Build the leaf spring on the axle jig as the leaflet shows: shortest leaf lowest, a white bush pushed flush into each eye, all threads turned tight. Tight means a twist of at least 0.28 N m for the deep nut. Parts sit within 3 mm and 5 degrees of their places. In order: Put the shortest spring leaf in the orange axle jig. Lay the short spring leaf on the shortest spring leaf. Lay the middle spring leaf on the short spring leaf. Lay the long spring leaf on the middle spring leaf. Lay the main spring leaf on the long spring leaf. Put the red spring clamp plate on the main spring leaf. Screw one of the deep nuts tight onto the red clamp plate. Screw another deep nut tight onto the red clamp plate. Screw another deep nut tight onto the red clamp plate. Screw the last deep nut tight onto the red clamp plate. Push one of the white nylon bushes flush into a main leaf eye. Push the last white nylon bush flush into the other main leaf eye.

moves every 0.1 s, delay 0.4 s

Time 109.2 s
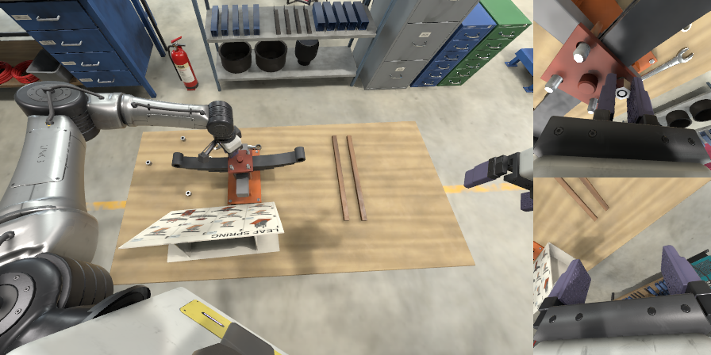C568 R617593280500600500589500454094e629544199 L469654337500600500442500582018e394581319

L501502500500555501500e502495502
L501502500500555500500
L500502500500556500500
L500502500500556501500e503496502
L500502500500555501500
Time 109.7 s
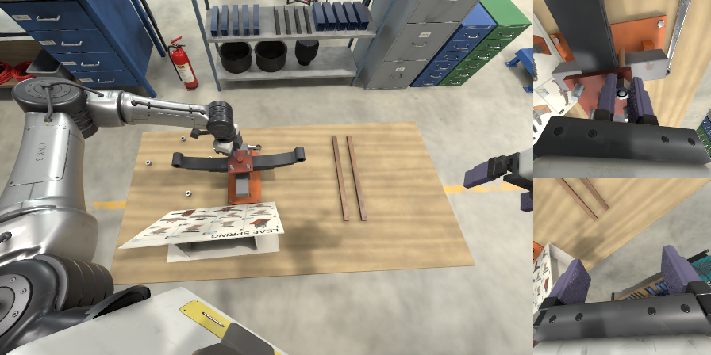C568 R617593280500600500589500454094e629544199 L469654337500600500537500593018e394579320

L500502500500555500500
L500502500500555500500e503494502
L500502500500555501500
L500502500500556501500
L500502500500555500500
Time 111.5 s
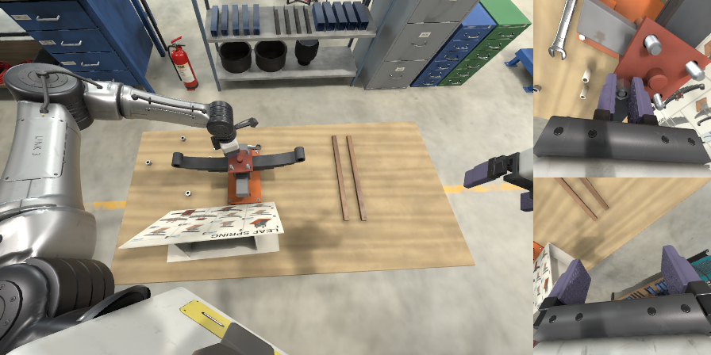C568 R617593280500600500589500454094e629544199 L469654337500600500536500407018e396574321

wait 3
L500500500500499500500
L500501500500482500500
L500502500500461500500
L500502500500448500500
L500501500500445500500e501503500
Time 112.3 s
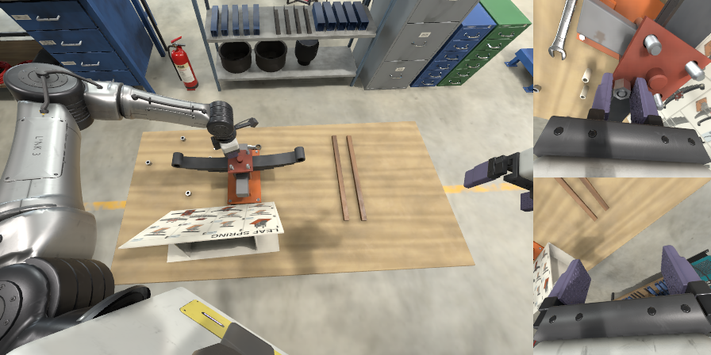C568 R617593280500600500589500454094e629544199 L469654337500600500536500407026e396574321

L500500500500445500500
L500499500500445500500
L500500500500445500500
L500501500500445500500e499504499
L500500500500445500500
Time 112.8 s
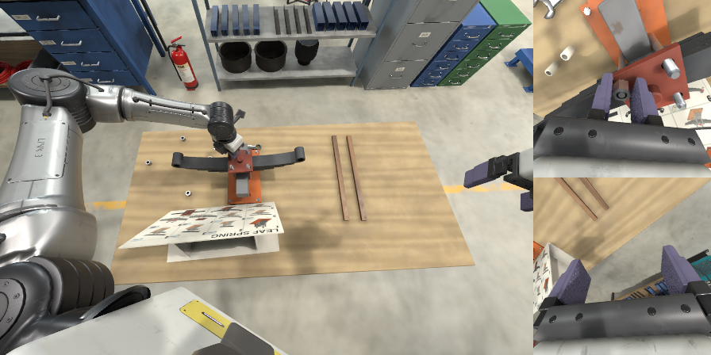C568 R617593280500600500589500454094e629544199 L469655337500600500586500450026e396576321

L500500500501445500500
L499500500500445500500e499503499
L500500500500445500500
L500500501500445500500
L500500500500446500500
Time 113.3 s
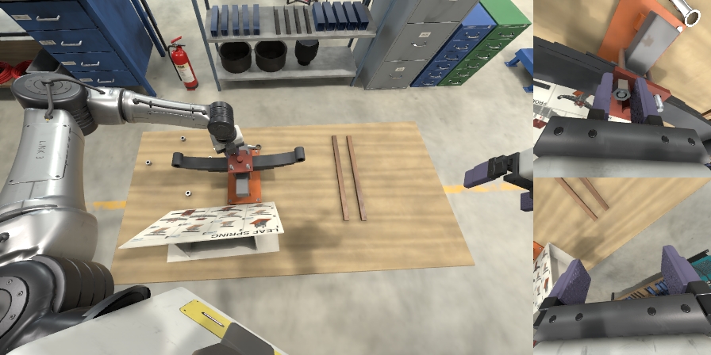C568 R617593280500600500589500454094e629544199 L469655337500600500589500546026e395578320

L500500499500446500500e498502499
L500500500500445500500
L500500500500445500500
L500501500500445500500
L500500500501445500500e499503499
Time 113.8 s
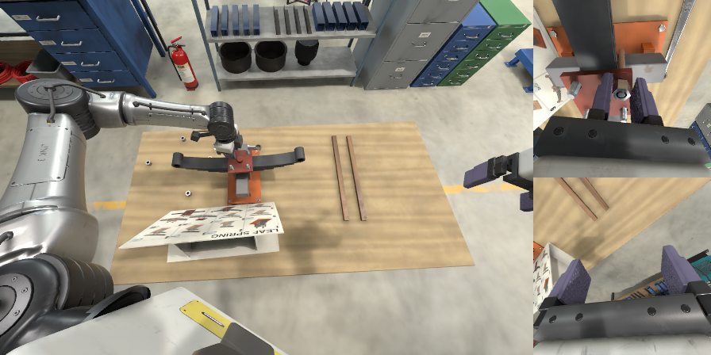C568 R617593280500600500589500454094e629544199 L469655337500600500509500600026e394581319

L500500500501445500500
L500500500500445500500
L500501500500445500500e499503499
L500500500500445500500
L500499500501445499500
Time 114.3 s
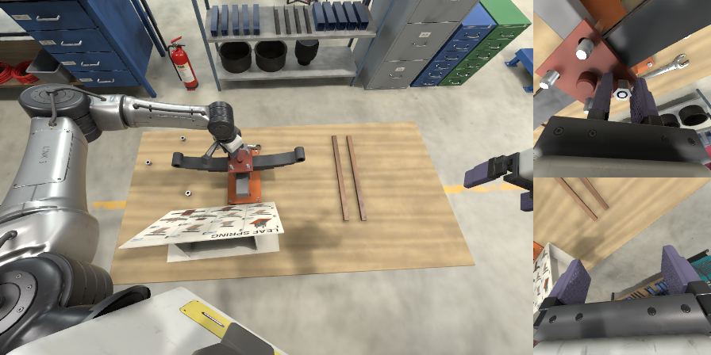C568 R617593280500600500589500454094e629544199 L469655337499600500420500561026e394583319

L500500500500445499500
L500500499500447500500e499503499
L500500500500463500500
hold
L500500500500497500500
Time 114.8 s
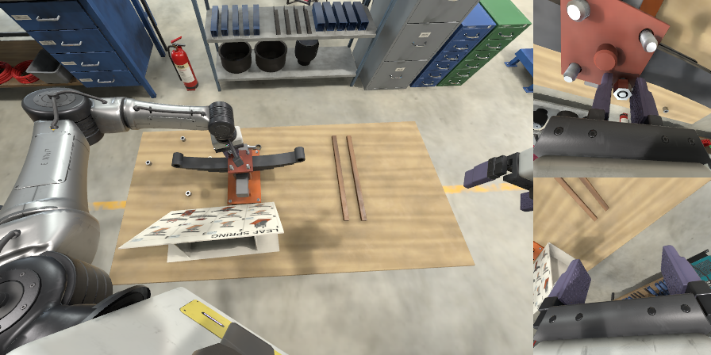C568 R617593280500600500589500454094e629544199 L469655337500600500406500465026e393585318

hold
hold
L500500500500500500474
hold
hold
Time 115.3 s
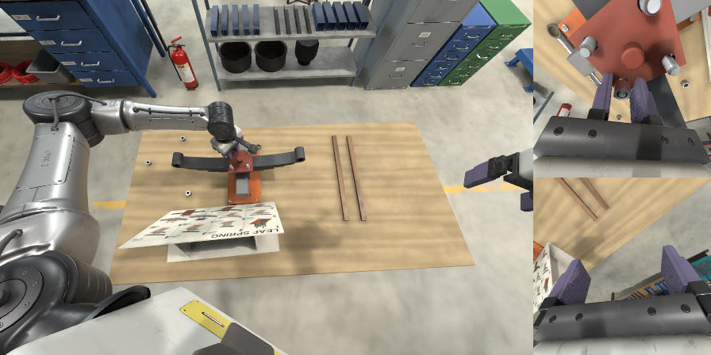C568 R617593280500600500589500454094e629544199 L469655337500600500437500422026e393586318

hold
hold
hold
L500500500500502500500
L500500500500518500500
L500500500500540500500
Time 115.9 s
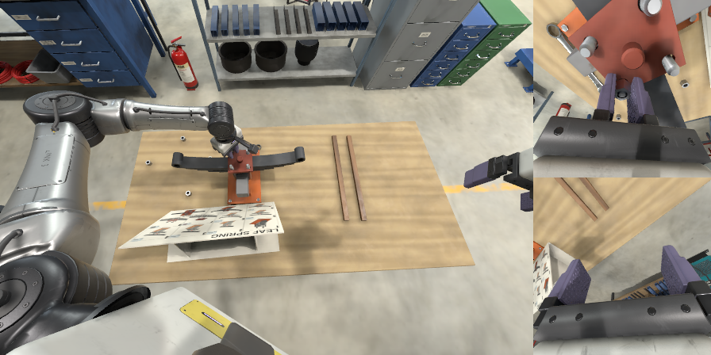C568 R617593280500600500589500454094e629544199 L469655337500600500437500422019e393586318

L500501500500552500500e502495502
L500501500500554500500
L500500500500555500500
L500500500500555500500
L500500500500555501500e504494503
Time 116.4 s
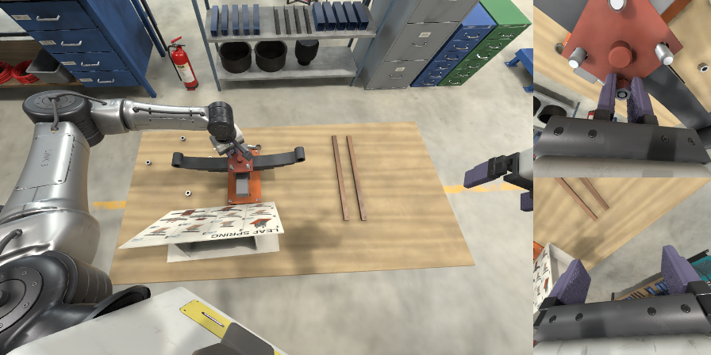C568 R617593280500600500589500454094e629544199 L469655337500600500413500451018e393586318

L500500500500555501500
L500500500500555501500
L500500500500555501500
L500500500500555501500e502494502
L500500500500555501500
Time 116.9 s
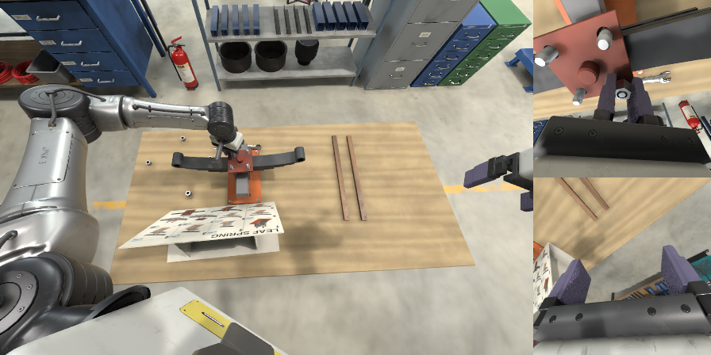C568 R617593280500600500589500454094e629544199 L469655337500600500412500547018e393583319

L500500500500555501500
L500500500500555501500
L500500500500555501500e504493503
L500500500500555501500
L500500500500555501500
